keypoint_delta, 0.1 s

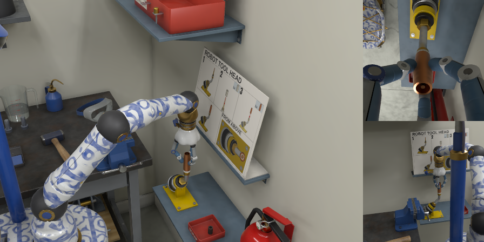R 32 978 1271, 1 100 0, 100 -1 -2, 20, tips 0 -19 146, 16 7 146, -14 10 146. Camera 1212, 1 54 84, 100 -1 0

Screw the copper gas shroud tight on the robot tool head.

R500500501515500499484500500t500514493i482497491m514482488
